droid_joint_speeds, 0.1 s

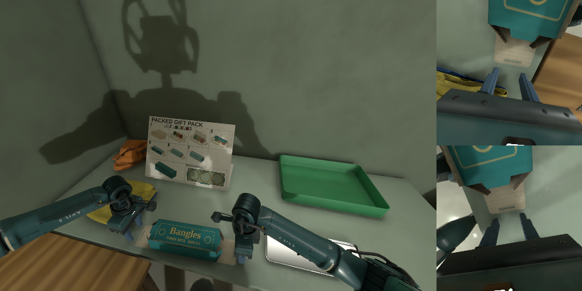R joints 28 25 -54 108 -140 104 -19, 354 -102 21, -4 -1 -100, 98 -21 -4, 44. L joints 54 48 -75 92 -115 81 -62, 450 263 22, -3 4 -100, -96 29 4, 44. Torso joints 432. Base. Head -5 34. Camera 117 -7 598, 82 -7 -57, -8 -100 0

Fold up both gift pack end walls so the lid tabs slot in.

[0.11, 0.02, -0.20, -0.08, 0.04, -0.11, 0.11, 0.60, -0.05, -0.02, -0.03, -0.03, -0.04, -0.06, 0.01, 0.60, 0.000, 0.000, 0.000, 0.00, 0.00, 0.00]
